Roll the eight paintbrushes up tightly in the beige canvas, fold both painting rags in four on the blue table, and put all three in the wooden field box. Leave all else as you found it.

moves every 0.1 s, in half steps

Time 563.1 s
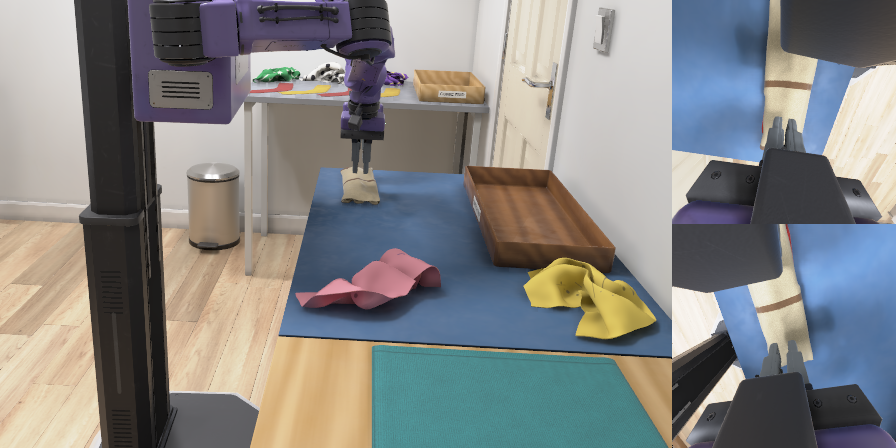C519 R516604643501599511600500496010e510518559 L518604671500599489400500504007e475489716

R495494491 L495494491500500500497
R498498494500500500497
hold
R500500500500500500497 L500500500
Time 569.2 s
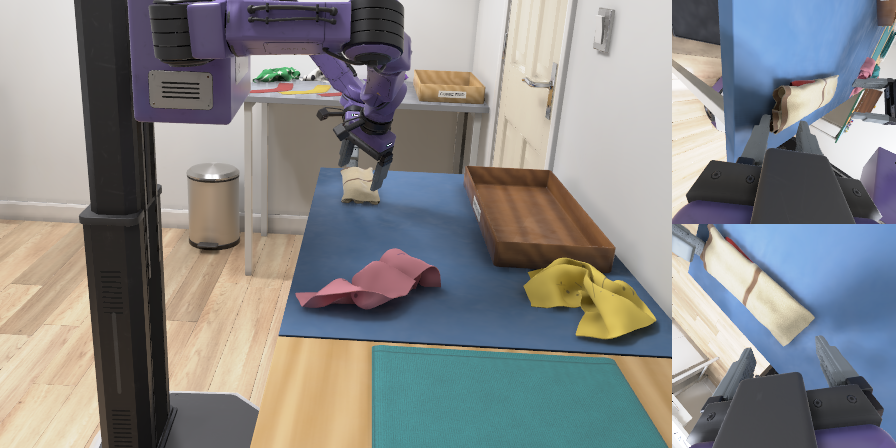C519 R516603629484592537574536444086e514517533 L513612689496564423497423436039e460514729

R502508509481462485500 L498500483
R504510510483462483500 L498500483
R504512507483464483500 L498500483
R504514507481464482500 L498500483
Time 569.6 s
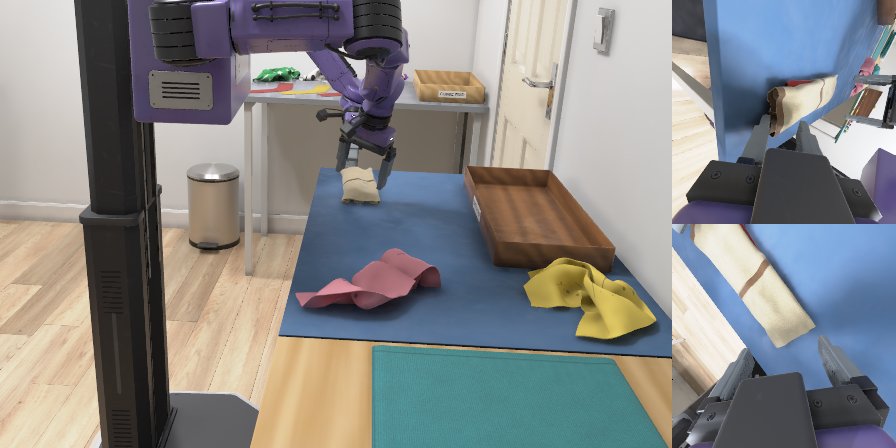C519 R516604630486596525587524457092e514516542 L513612687496564423497423436039e461513729

R504516507480462483500 L498500486
R502518509480462483500e493508553 L498500489
R504518510480462483500 L499500493e494504502
R502520509483464483500 L500498494e494506502
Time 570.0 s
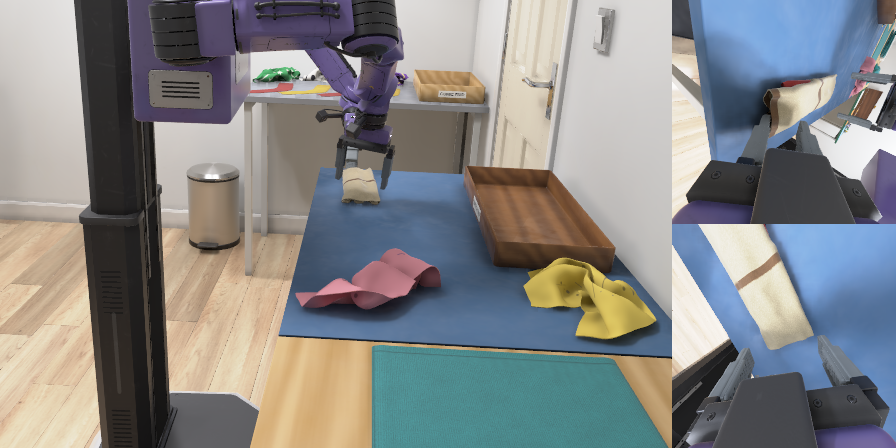C519 R517607632492599509597510478092e512517551 L513612685496564423497423436039e461513729

R504524507484468485500 Le490506504
R504528507487472488500 L500498497
R504538507491482492500
R502546506
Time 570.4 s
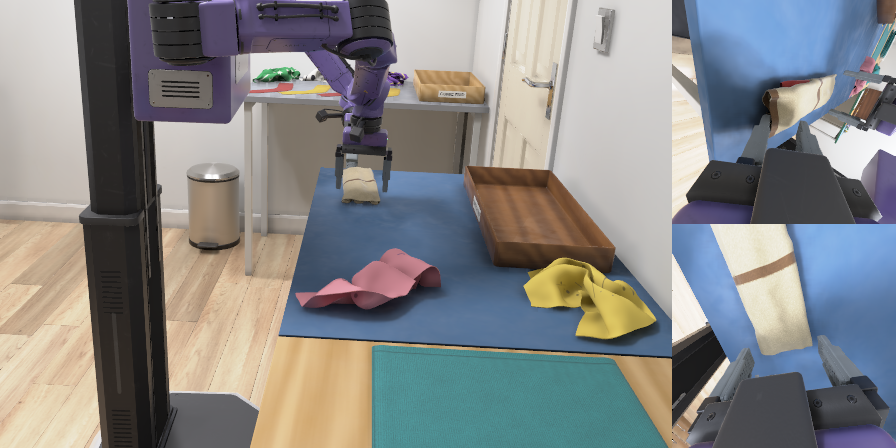C519 R517612633499600500600501494092e511519558 L513612684496564423497423436039e460514730

R501542504 L500500500
R501530502
R500516500502500499500
hold
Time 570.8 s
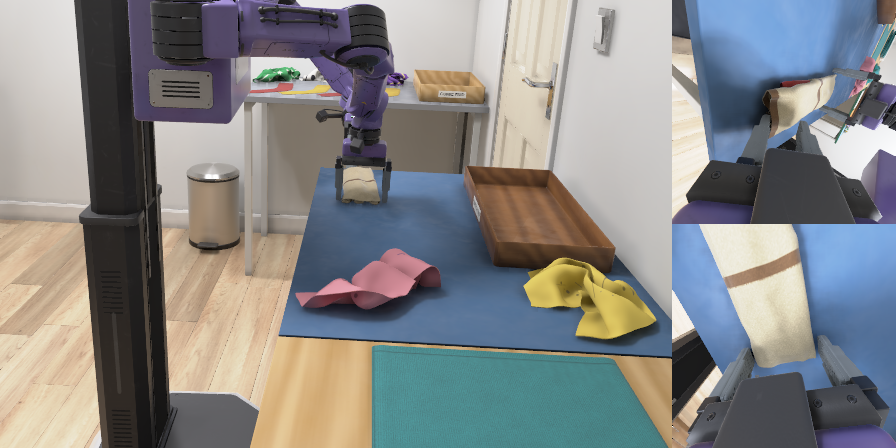C519 R518618634500600500600500495092e510523561 L513612684496564423497423436039e460514730

hold
R500500500500500500497
R500500500500500500496
hold
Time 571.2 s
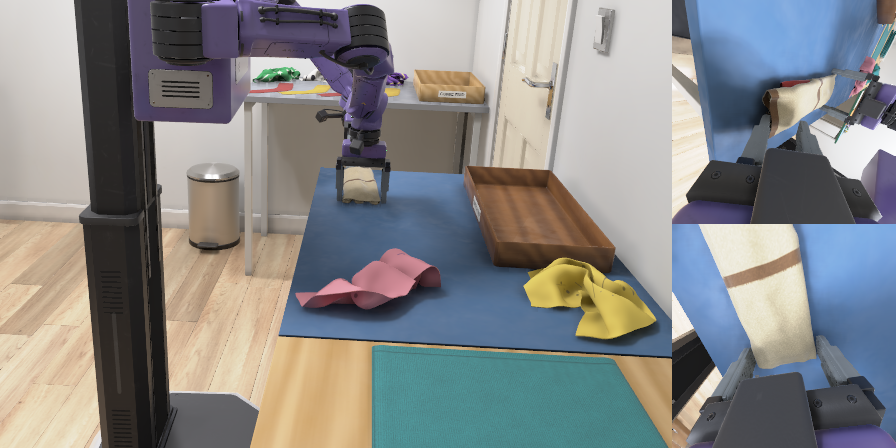C519 R518618634500600500600500496088e510523561 L513612684496564423497423436039e460514730

R500500500500500500497
hold
R500500500500500500497
hold
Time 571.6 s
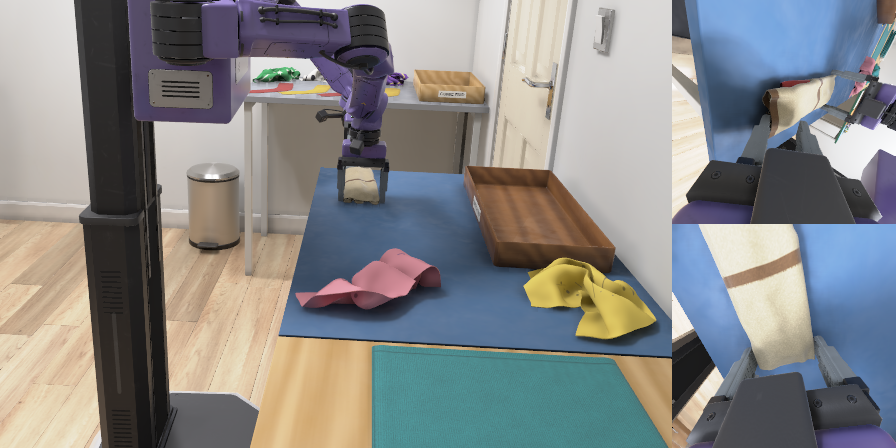C519 R518618634500600500600500496082e510523561 L513612684496564423497423436039e460514730

R499500498500500500497
hold
hold
hold
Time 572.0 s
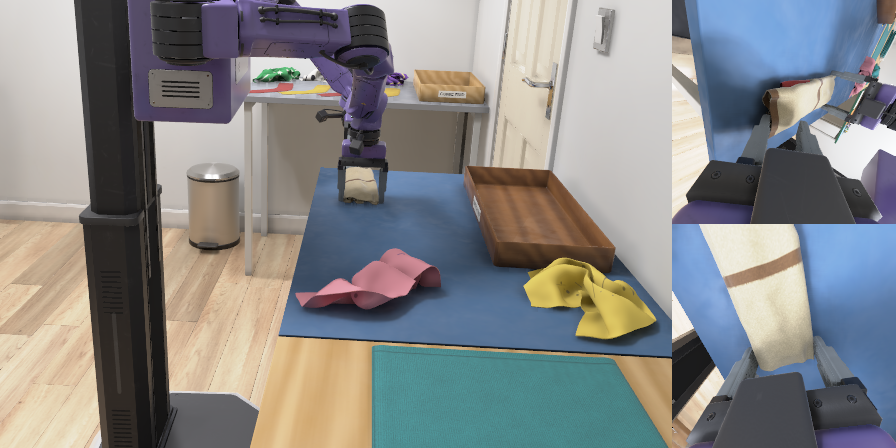C519 R517618634500600500600500496079e510523561 L513612684496564423497423436039e460514730

R500500500500500500497
R500500500500500500496
hold
R500500500500500500497
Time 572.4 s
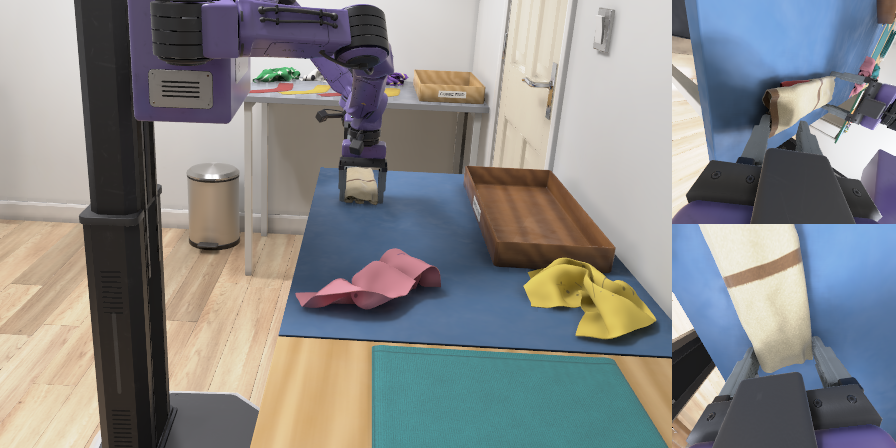C519 R517618634500600500600500496072e510523561 L513612684496564423497423436039e460514730

hold
R500500500500500500497
hold
R500500500500500500497
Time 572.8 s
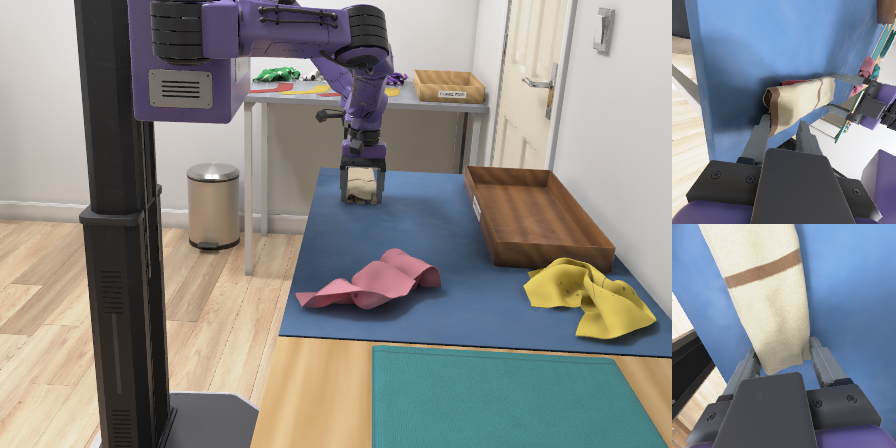C519 R517618634500600500600500496066e510523561 L513612684496564423497423436039e460514730

hold
hold
R500500500500500500497
hold
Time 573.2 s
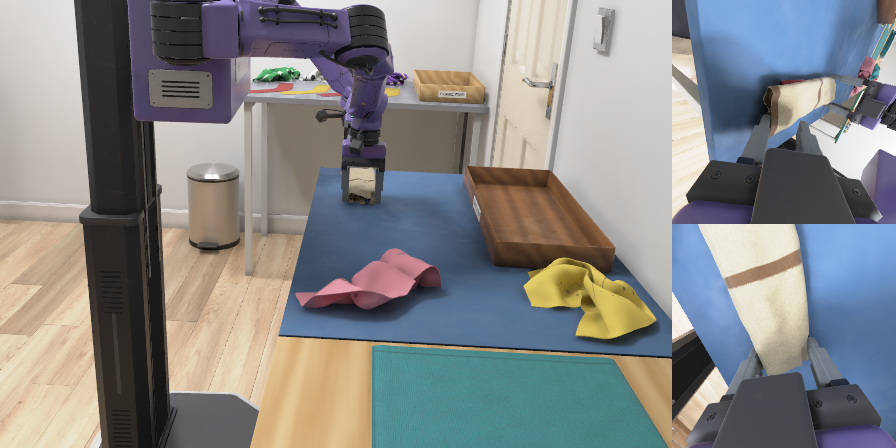C519 R518618634500600500600500496063e510523561 L513612684496564423497423436039e460514730

R499500498500500500497
hold
R500500497500500500497
R502498499
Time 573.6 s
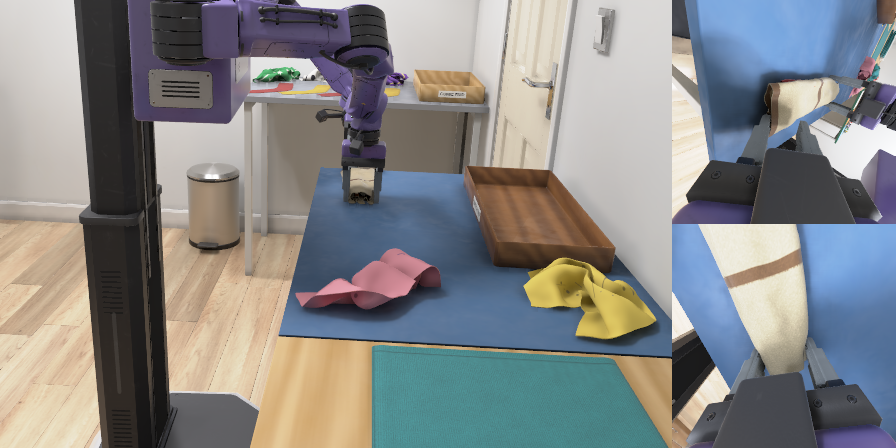C519 R517618634500600500600500496058e510523561 L513612684496564423497423436039e460514730

R500498500500500500497
R500500500
R500500500
hold
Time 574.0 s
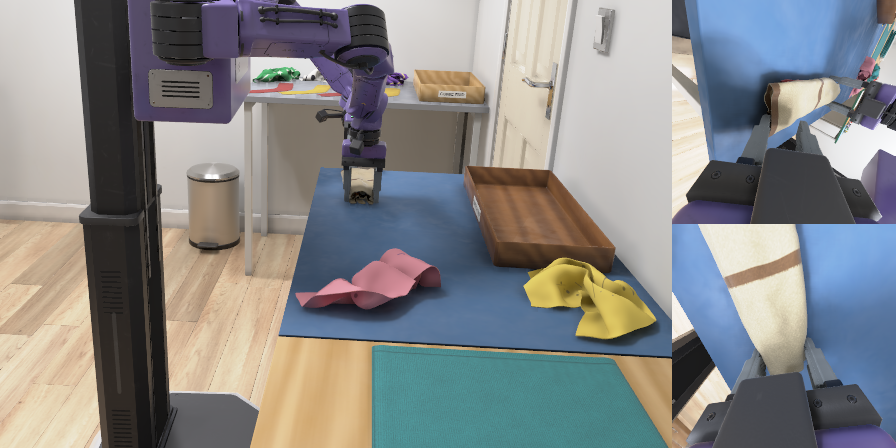C519 R517618634500600500600500496055e510523561 L513612684496564423497423436039e460514730

hold
hold
hold
hold
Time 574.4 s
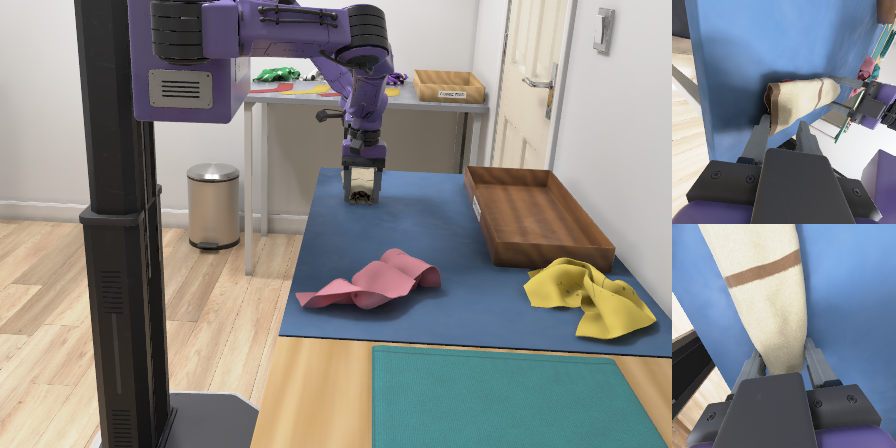C519 R518618634500600500600500496055e510523561 L513612684496564423497423436039e460514730

hold
hold
hold
hold
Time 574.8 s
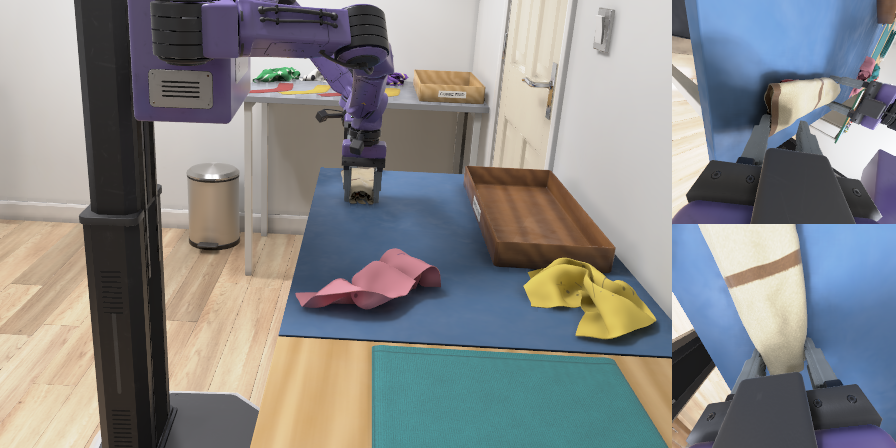C519 R518618634500600500600500496055e510523561 L513612684496564423497423436039e460514730

R500498500500500500497
R500496500500500500496 L500500500500500500497
L498500501
R500494500500500500497 L500500503500500500497
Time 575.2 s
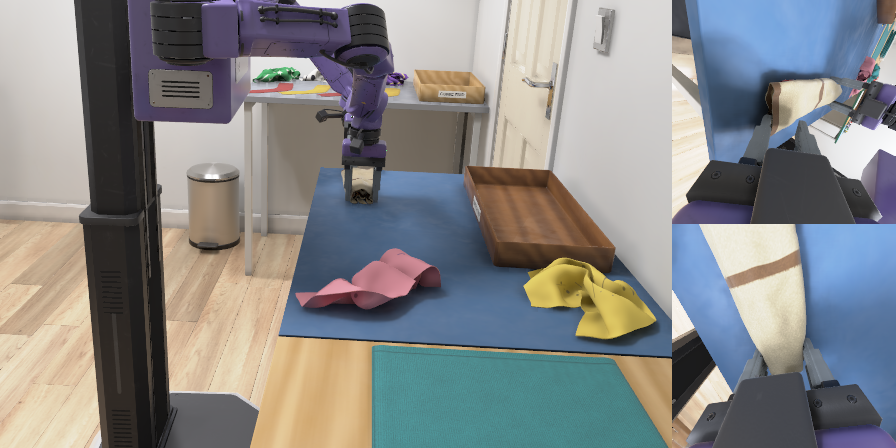C519 R518618634500600500600500496048e510522561 L513612684496564423497423436033e460514730

R500494500 L498500504
R498494501500500500497 L500498503500500500497
R498494501 L500498503
R497494500500500500497 L500498503502500499497
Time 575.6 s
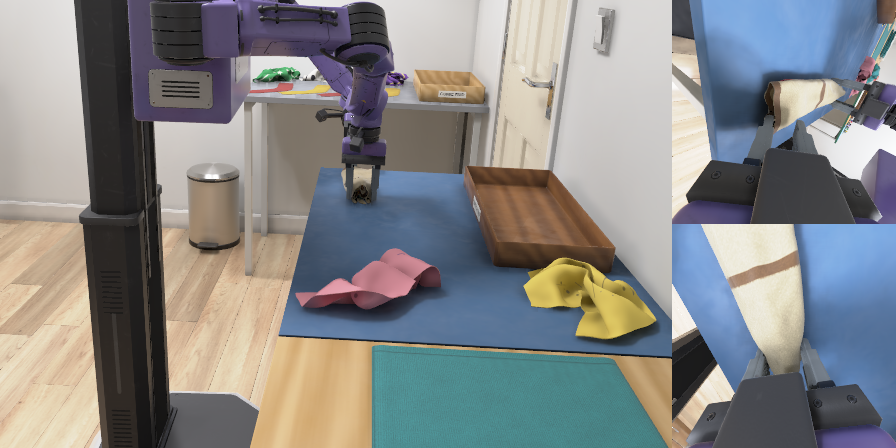C519 R517617634500600500600500496042e510522561 L513612685496564423497423436027e459514730

R499494498 L498500504
R500494500500500500497 L498500504500498500497
L498500504
R500496500500500500497 L500500503500500500497
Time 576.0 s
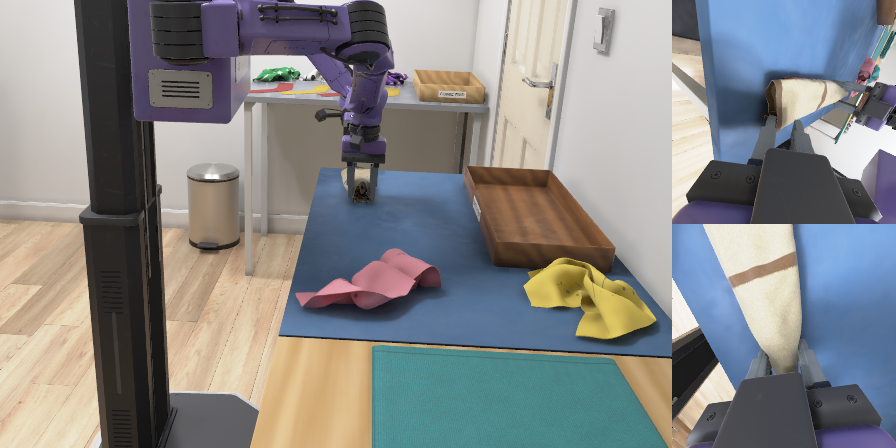C519 R517616634500600500600500496036e510521561 L513612686497564423497423436021e459514730

R500494500 L500500503
R500494500500500500497 L500500503500500500497
R500494500 L498500504
R500494500500500500497 L498500504500500500497
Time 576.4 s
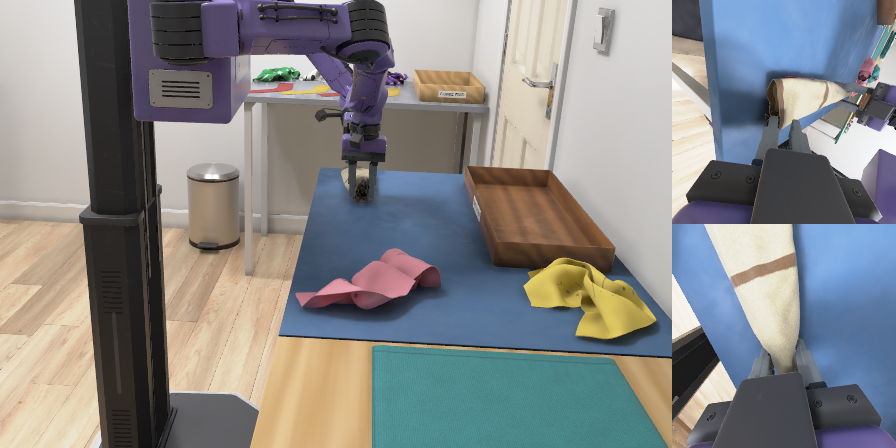C519 R517615634500600500600500496030e510520561 L513612686497564423497423436015e459514730

R498494501
R500494500500500500497 L501498502500500500497
R499494498
R499494498500500500497 L500498500500500500497
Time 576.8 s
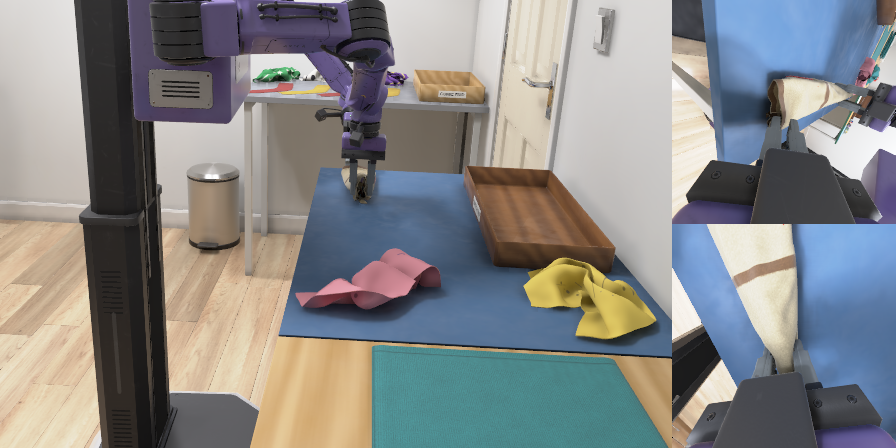C519 R517614634500600500600500496024e510520561 L513612687497564423497423436008e458514730

L500500500
R500496500500500500497 L500500500500500500497
R500494500 L500500500
R500494500500500500497
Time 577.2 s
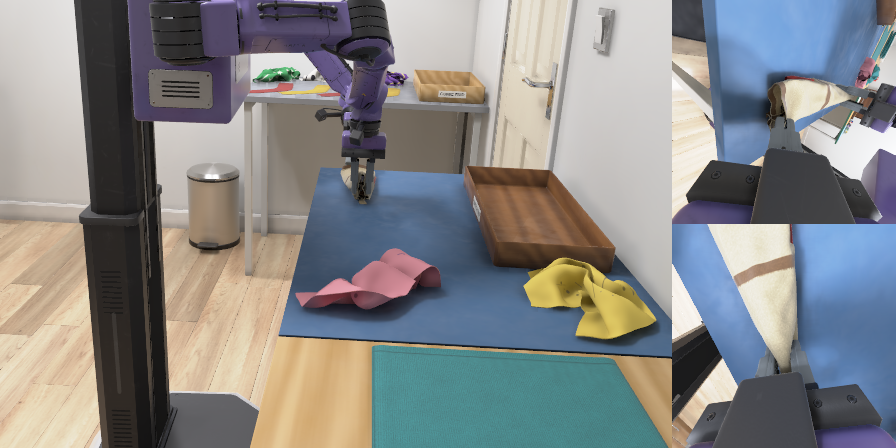C519 R517613634500600500600500496019e510519560 L513612687497564423497423436002e459514730

R498494501
R498494501e500502494
R498494501500500500497 L499500498500500500496e506494498
Le506494498
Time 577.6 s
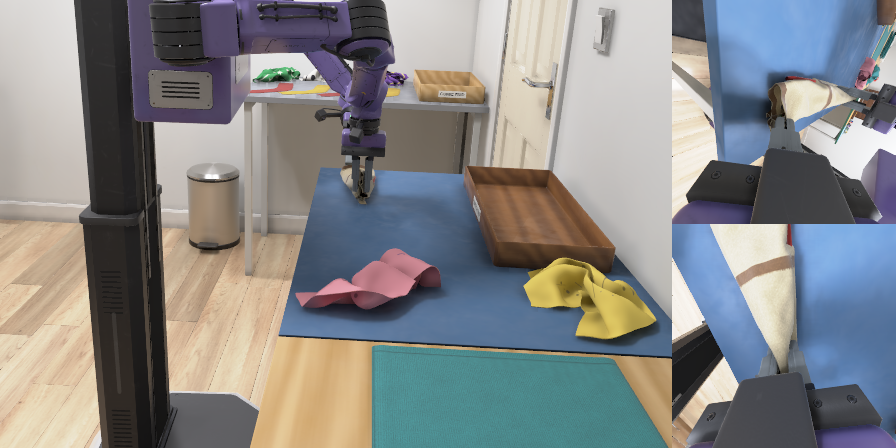C519 R517612635500600500600500496016e510519560 L513612687497564423497423436002e458514730

R499496498
L500500500500500500509
hold
R500500500500500500497 L500500500500500500509
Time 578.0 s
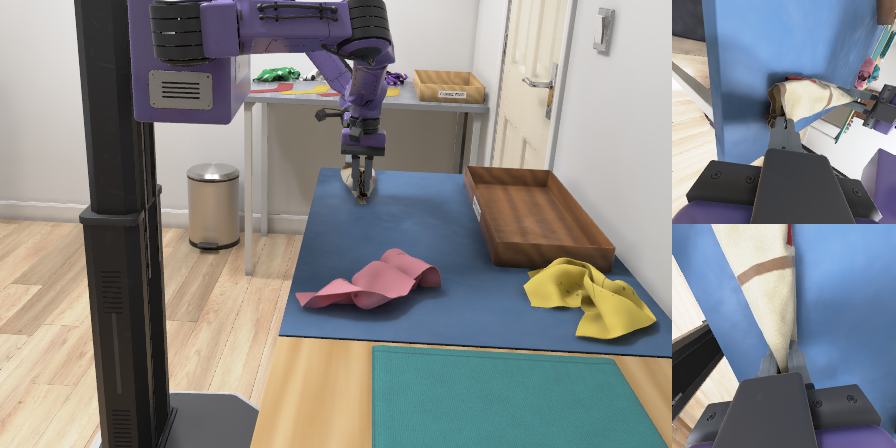C519 R517612634500600500600500496014e510519560 L513612687497564423497423436002e459514730

R500500500500500500496
hold
hold
hold
hold
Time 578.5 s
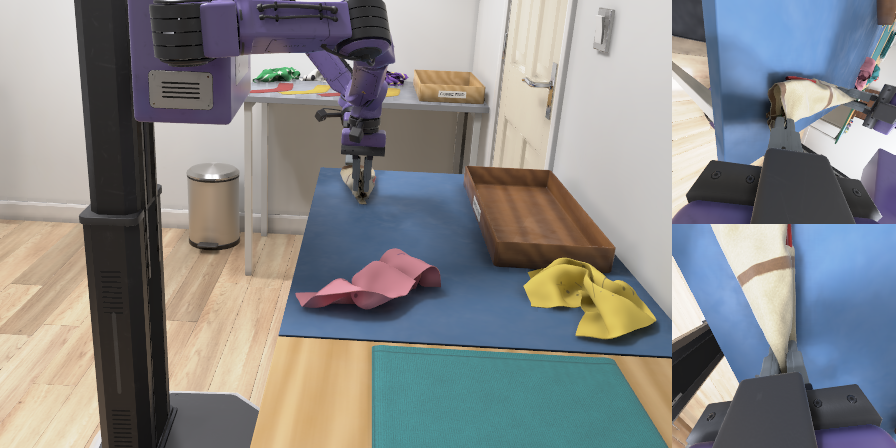C519 R517612634500600500600500496013e510519560 L513612687496564423497423436002e459514730

L500500500500500500506
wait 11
L499498498
R500498500 L500496497
R499496498 L500492497
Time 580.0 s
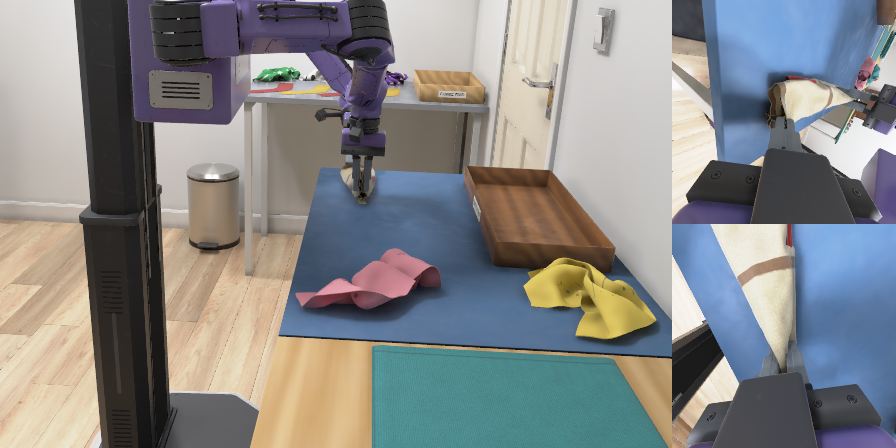C519 R517612634500600500600500496013e510519560 L513612687497564423497423436002e459514730

R499494498 L503490497502500499500
R499494498 L503486497503500500500
R500492497 L505486496503500500500
R499492496 L505484496503500500500
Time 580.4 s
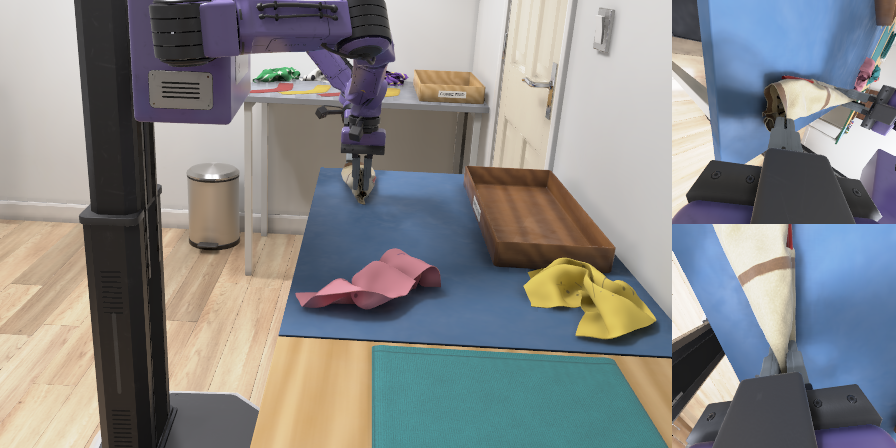C519 R517611634500600500600500496013e510518560 L513610686497565424497424435002e459512730

R499492496 L503484495503500500500
R497492497 L503482495503500500500
R497492497 L502482496503500500500
R497490497 L505482496504500499500
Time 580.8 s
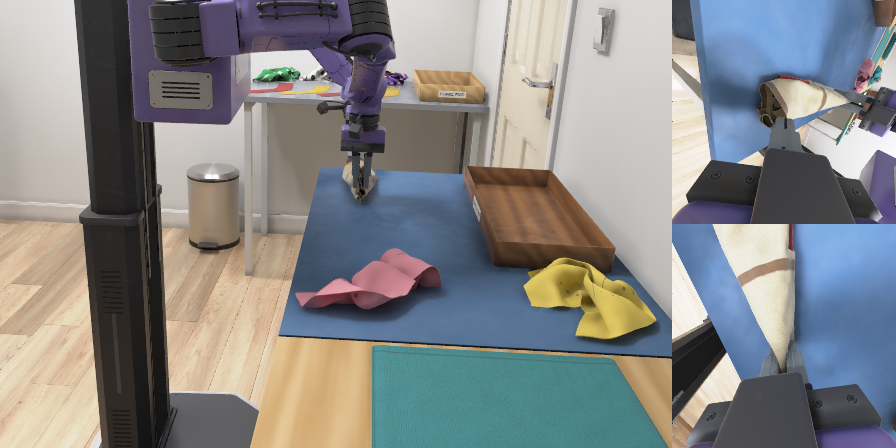C519 R517610634500600500600500496013e510517559 L514608686497566425497425434002e458510729

R499492498 L503482495
R499492498 L503484495
R497492497 L503484495503500500500
R497490497 L503484495
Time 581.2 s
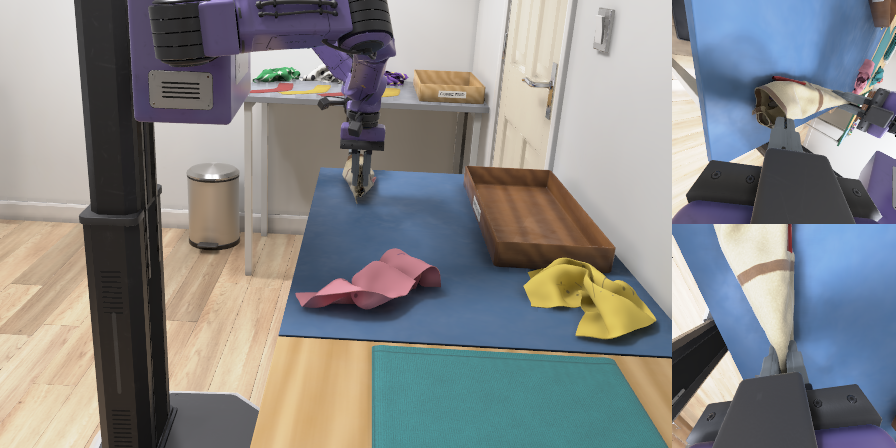C519 R516609633500600500600500496013e510516559 L514605685497568426497426432002e458507729

R497490497 L503482495503502500500
R499492496 L505482496503502500500
R499492496 L503482497503500500500
R499492498500500500497 L505482496503500500500
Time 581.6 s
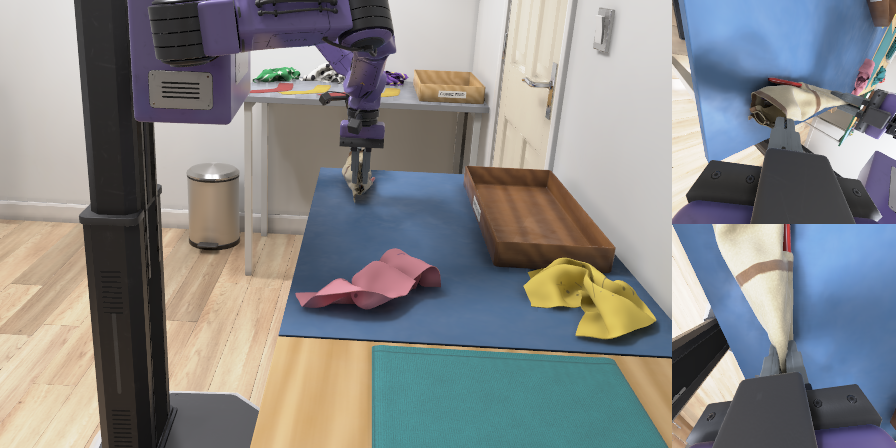C519 R516607633500600500600500496012e510515558 L515602684496569428497428431002e459504728

R499492498500500500509 L503484495503500500500
R499492498500500500497 L503486495
R497494497 L502488496503500500500
L503490497e493494501
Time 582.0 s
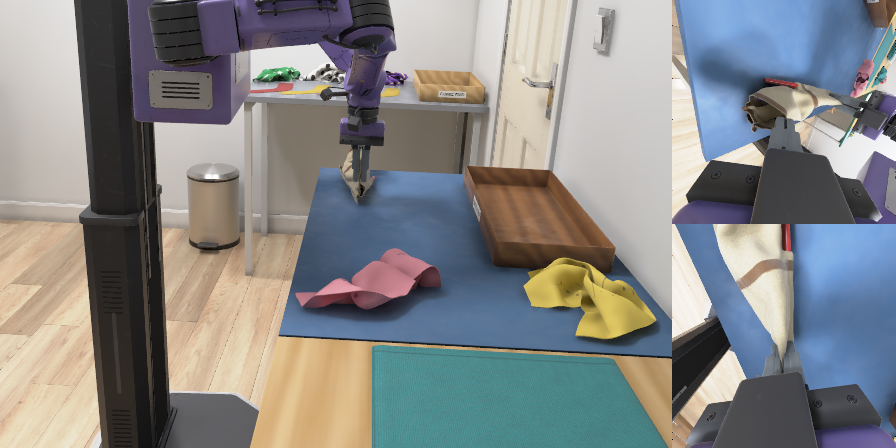C519 R516606633500600500600500496007e510514558 L516599683496570429497429430002e459501727

R499496498 L502492499502500499500e493496501
hold
hold
hold
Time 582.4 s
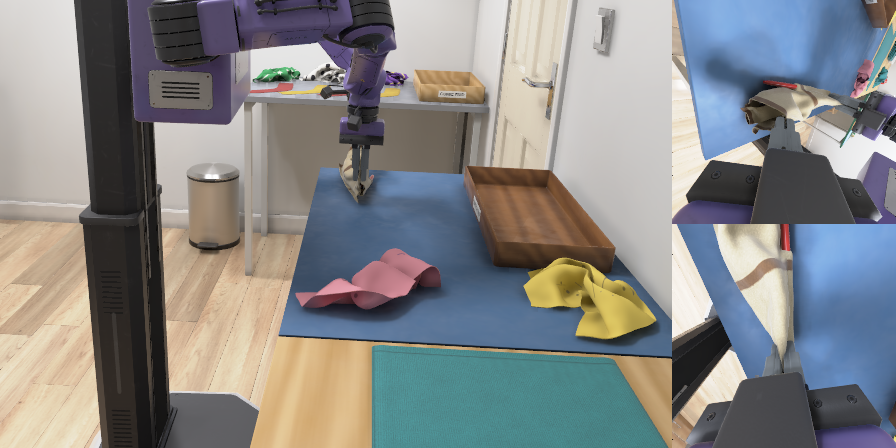C519 R516606632500600500600500496007e511514557 L516599683497570429497429430002e458501727

hold
hold
hold
hold
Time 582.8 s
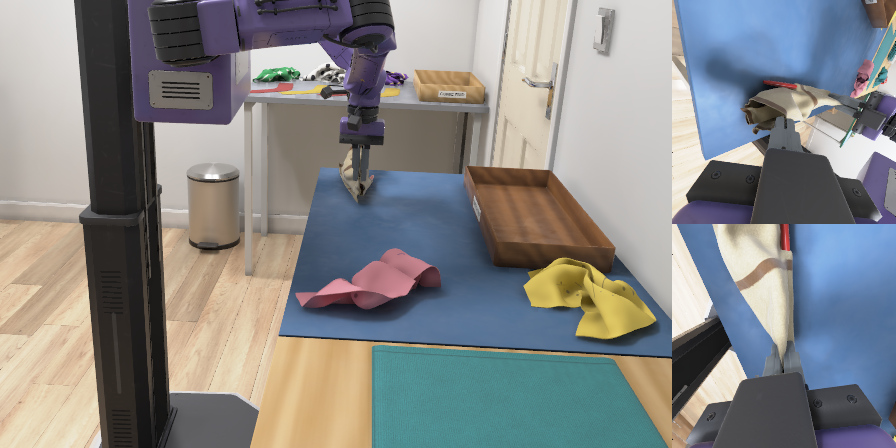C519 R516606632500600499600500496007e511514557 L516599683497570429497429430002e458501727

hold
hold
hold
hold
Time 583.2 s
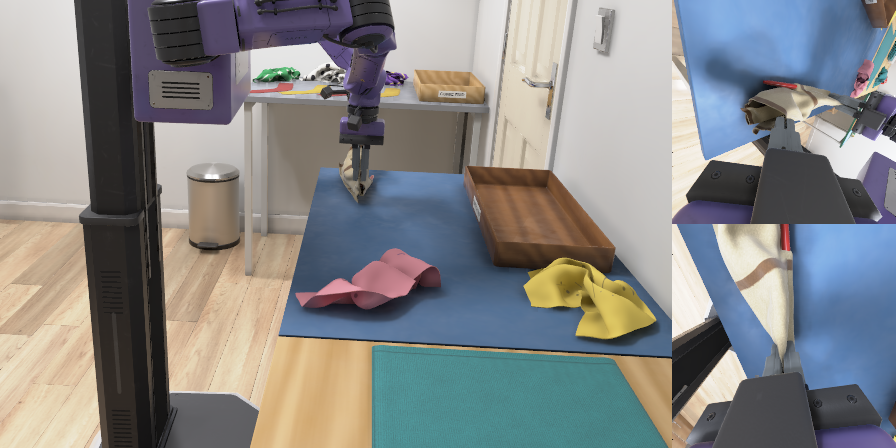C519 R516606632500600499600500496007e511514557 L516599683497570429497429430002e458501727

hold
hold
hold
hold
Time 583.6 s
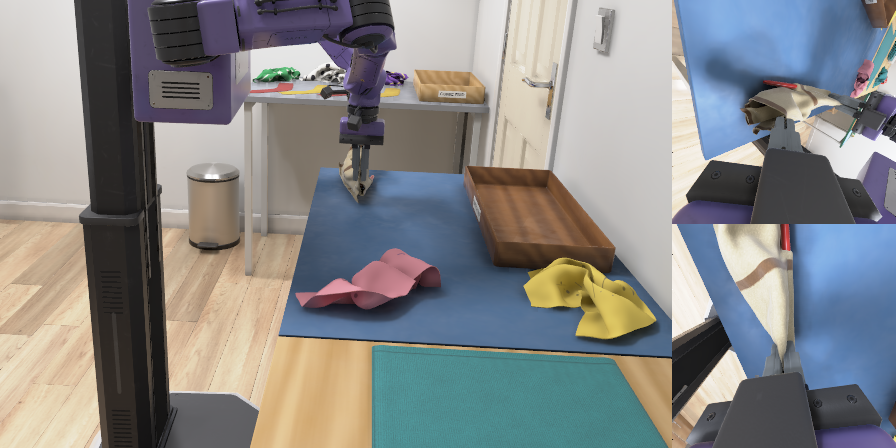C519 R516606632500600500600500496007e511514557 L516599683497570429497429430002e458501727

hold
hold
hold
hold
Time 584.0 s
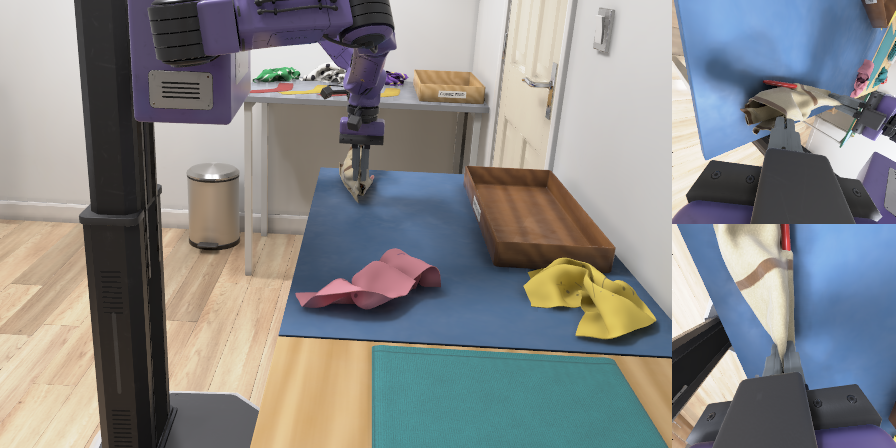C519 R516606632500600499600500496007e511514557 L516599683497570429497429430002e458501727

hold
hold
hold
hold
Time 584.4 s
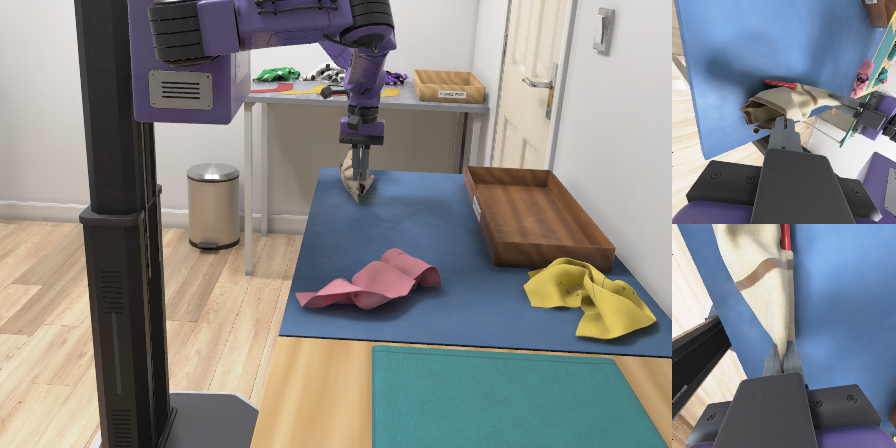C519 R516606632500600499600500496007e511514557 L516599683497570429497429430002e458501727

hold
hold
R500500500
R503502500502498499500
R507502499502496499500
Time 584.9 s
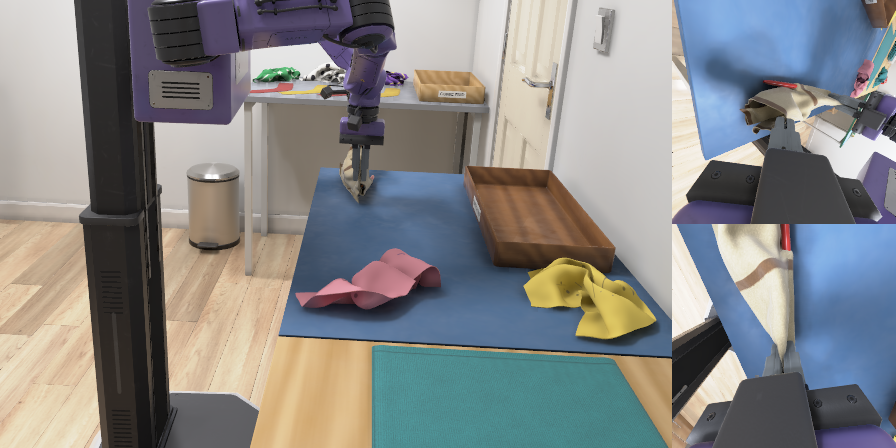C519 R516606633500600500600500496007e511514557 L516599683497570429497429430002e458501727

R511504498500494500500 L502500499
R514506498500494500500 L502502499
R517508498500492500500
R517508498500490500500 L502502499
